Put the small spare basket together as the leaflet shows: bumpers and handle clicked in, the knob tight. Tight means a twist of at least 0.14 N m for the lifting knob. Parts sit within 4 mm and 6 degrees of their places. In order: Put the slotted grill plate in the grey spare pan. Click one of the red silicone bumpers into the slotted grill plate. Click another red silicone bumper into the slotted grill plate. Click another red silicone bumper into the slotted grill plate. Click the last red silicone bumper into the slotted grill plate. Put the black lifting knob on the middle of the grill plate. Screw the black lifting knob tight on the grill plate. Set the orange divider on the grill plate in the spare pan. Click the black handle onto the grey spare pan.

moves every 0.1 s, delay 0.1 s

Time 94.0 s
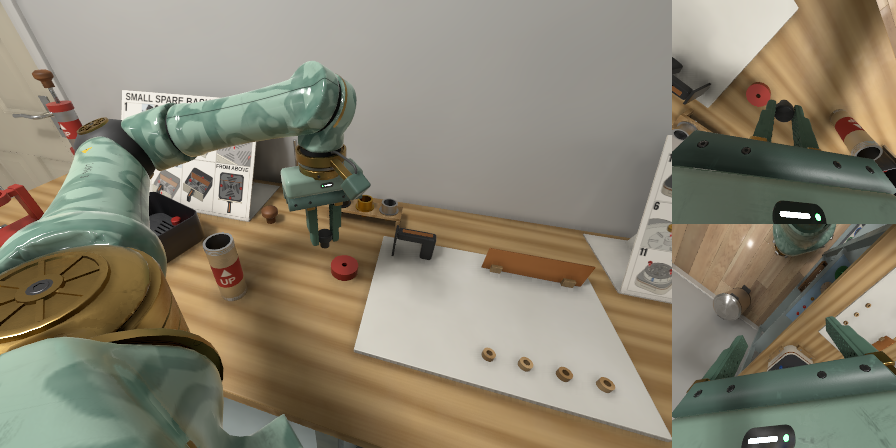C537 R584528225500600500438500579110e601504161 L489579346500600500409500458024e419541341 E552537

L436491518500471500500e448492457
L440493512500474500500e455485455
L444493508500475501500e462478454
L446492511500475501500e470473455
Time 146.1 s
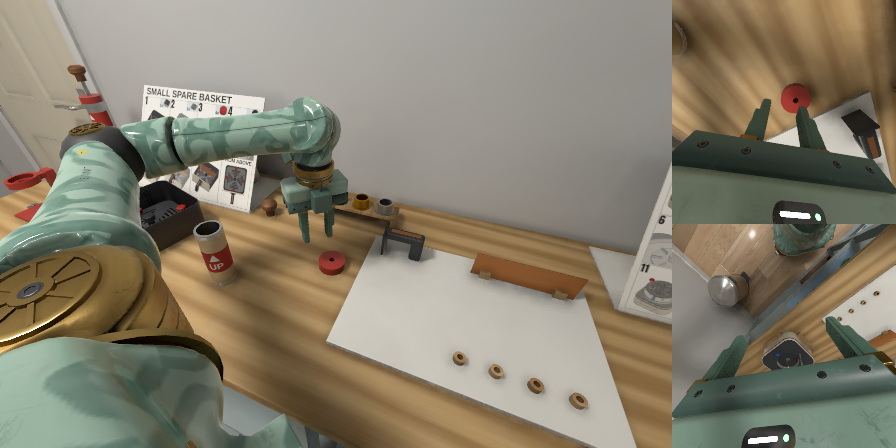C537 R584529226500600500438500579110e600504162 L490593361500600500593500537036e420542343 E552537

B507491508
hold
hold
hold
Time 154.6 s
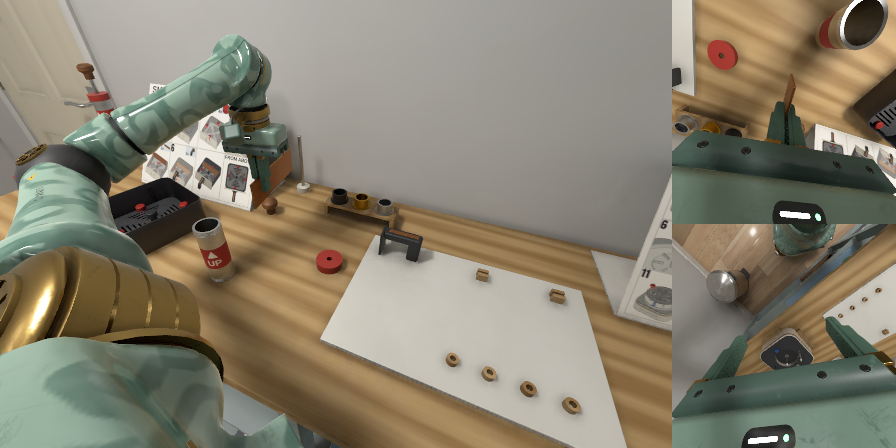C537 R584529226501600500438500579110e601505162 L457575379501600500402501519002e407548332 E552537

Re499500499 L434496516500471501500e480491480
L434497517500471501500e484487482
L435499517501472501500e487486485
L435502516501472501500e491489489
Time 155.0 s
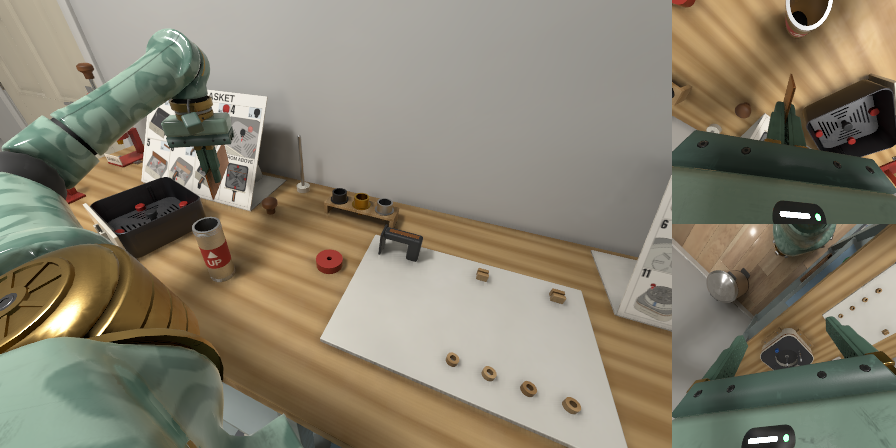C537 R584528226500600500438500579110e601504161 L430574386501600499403500478002e400543325 E552537

L436505516501473501500
L443510515501478501500
L451515512501484501500
L463520509501490501500
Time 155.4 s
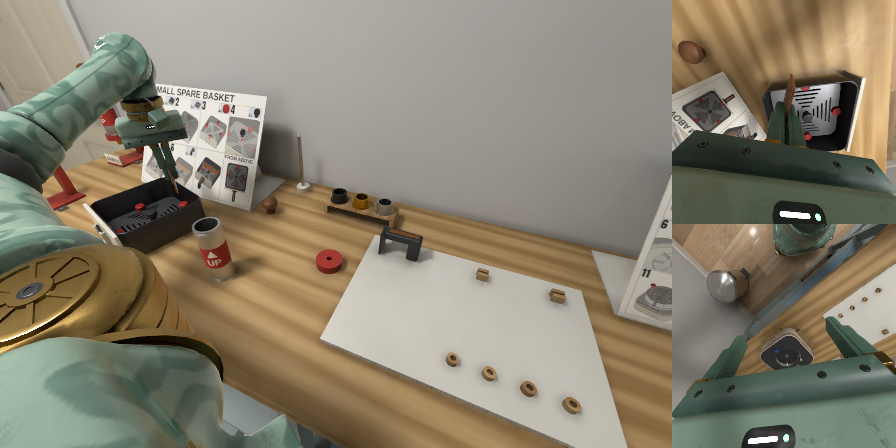C537 R584528226501600500438500579110e601504161 L405577392501600499416500446002e399542324 E552537

L475522506501495501500
L486518503
L494513501500499501500e500507499
L498506500
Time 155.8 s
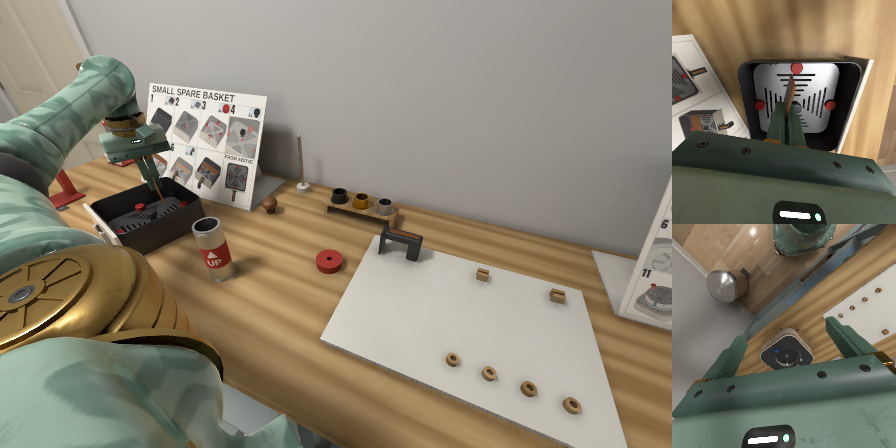C537 R584528225501600500438500579110e601504161 L396585395500600500420500440002e399544324 E552537

hold
hold
hold
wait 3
L504499499
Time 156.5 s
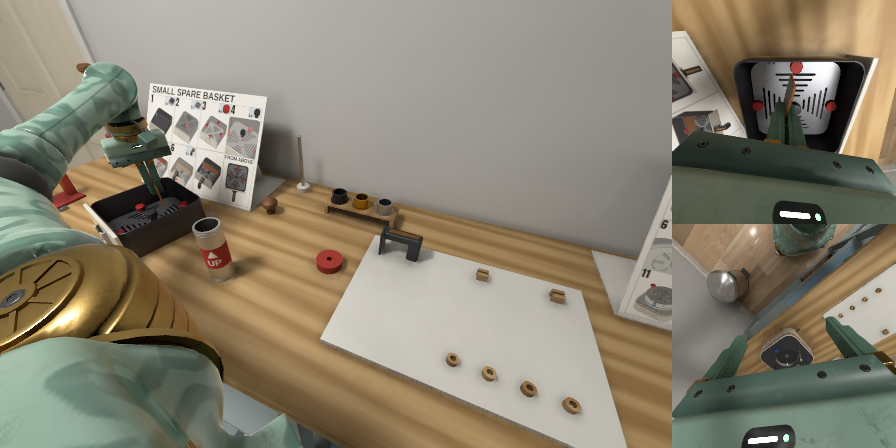C537 R584528226501600500438500579110e601504161 L396587395500600500420500440002e400545324 E552537

L507499499
L507499499
L506499499
hold
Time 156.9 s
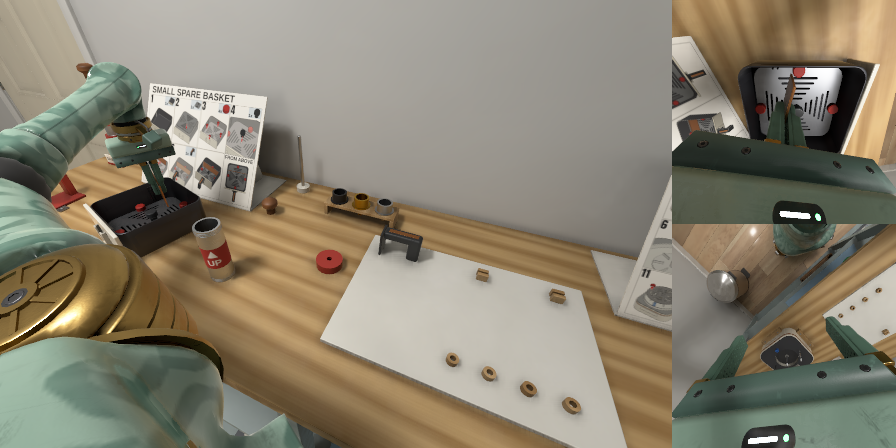C537 R584528226501600500438501579110e601504161 L399586394500600500420500440002e399545324 E552537

L501499499
hold
hold
L499499500501499500500
hold
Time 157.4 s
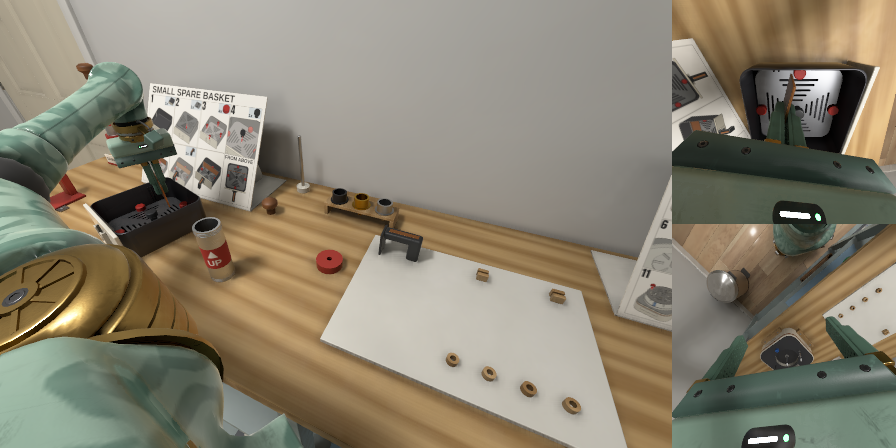C537 R584528226501600500438501579110e601504161 L399586394500600500420500440002e399545324 E552537

L500499499500500500500
hold
hold
hold
L501503500
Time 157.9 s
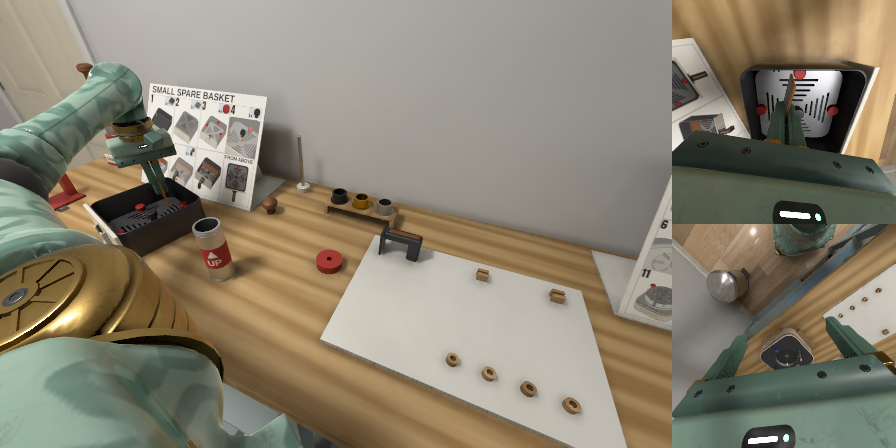C537 R584528226501600500438501579110e601504161 L399586394500600500420500440002e399545323 E552537

L502507501
L502508501
L501507500501498500500
L501504501501493500500
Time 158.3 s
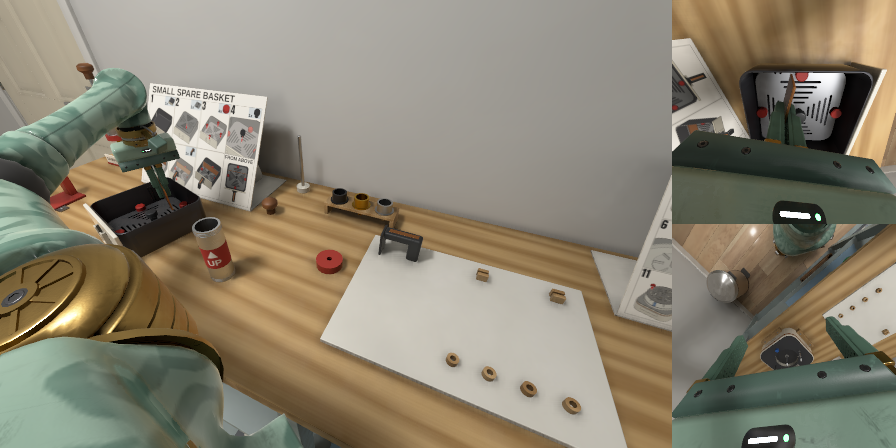C537 R584528226501600500438500579110e601504161 L400589395500600500421500439002e399545323 E552537

L502502502500489500500
L504503504500488500500
L503503504501488501500
L502503503501491501500
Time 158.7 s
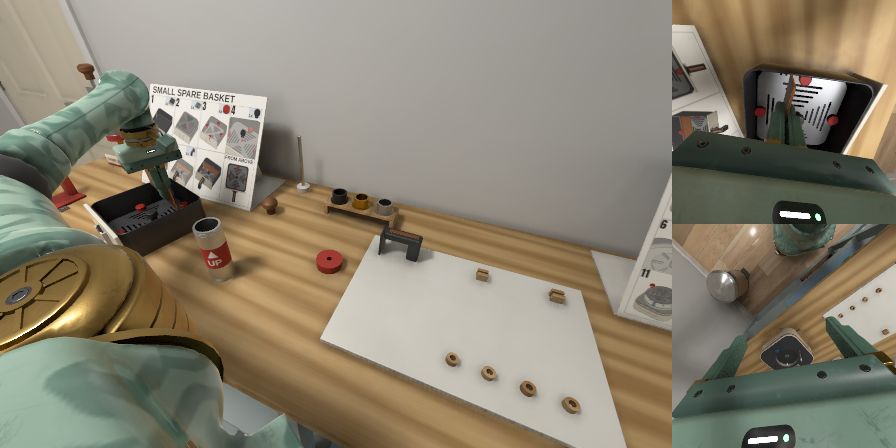C537 R584529226501600500438500579110e601504162 L401590396500600499432500427002e400544325 E552537

L502503503501494501500
hold
hold
hold
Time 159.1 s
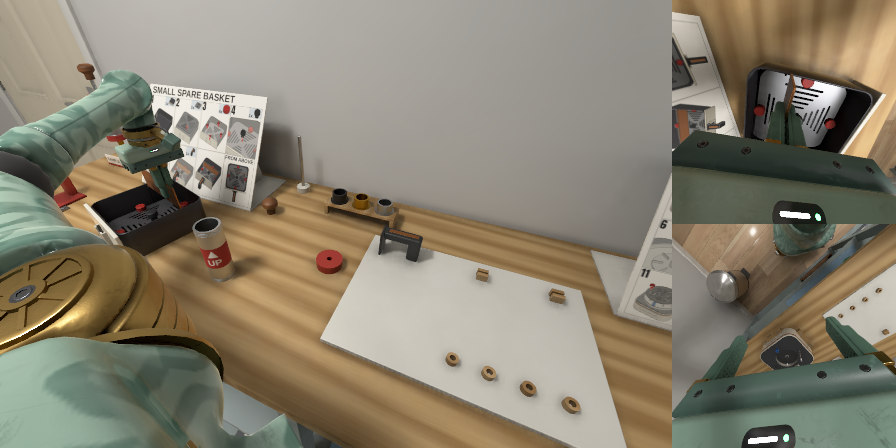C537 R584529226501600500438500579110e601504162 L401590396500600499435500424002e400544325 E552537

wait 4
L500500501
L500497500502500501500
L500495500
L500494499
L500495499
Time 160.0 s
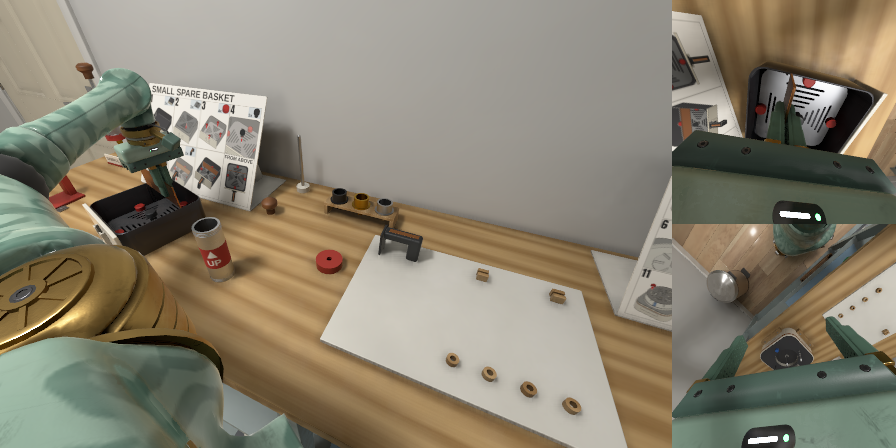C537 R584528226501600500438501579110e601504161 L401588396499600501435500424002e399544324 E552537

hold
hold
hold
hold
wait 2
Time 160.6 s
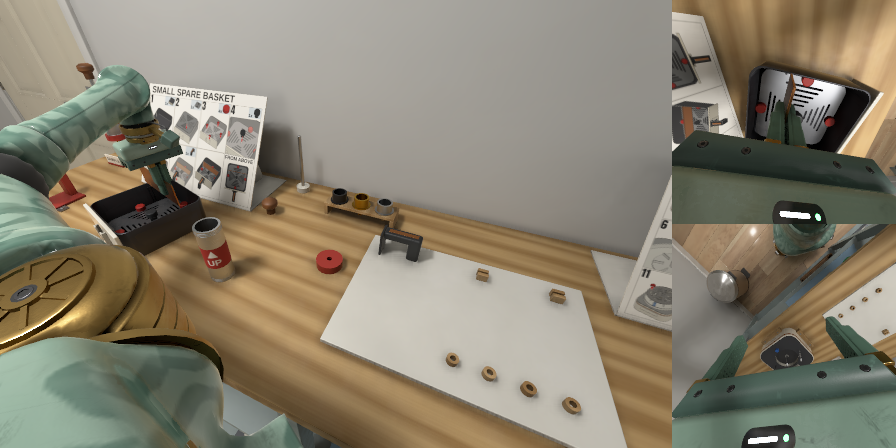C537 R584528226501600500438500579110e601504161 L401588396499600501435500424002e399544324 E552537

L498500499500506500500e500504500
L496500499500512500500
L495500499500515500500
L495501498500513500500
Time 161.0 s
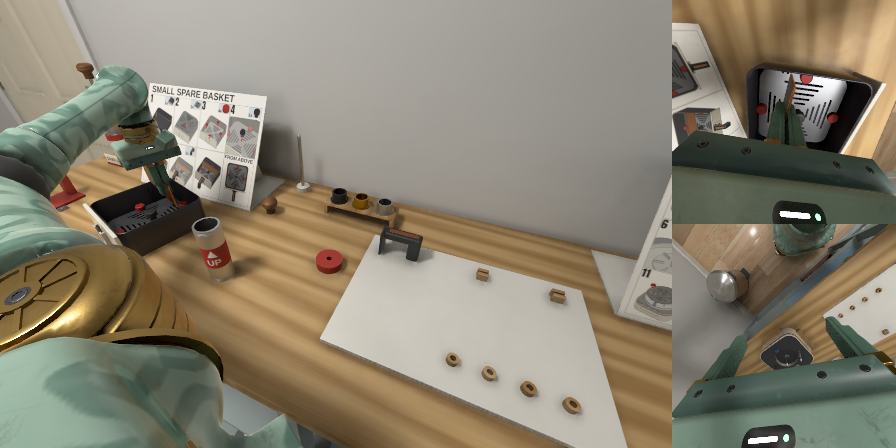C537 R584528225501600500438500579110e601504161 L400588395500600501425500434002e399545324 E552537

L497503499500507500500
L499505500500501500500
L501505501500494501500
L502503502500489501500
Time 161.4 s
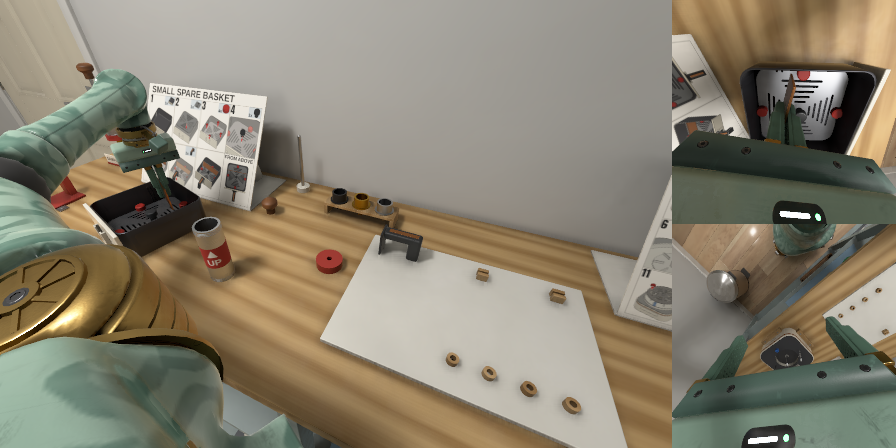C537 R584528226501600500438501579110e601504161 L399590395500600500423500436002e399545324 E552537

L503501503500488500500
L503500502500489499500
L503499502500491500500
L501499501500494500500
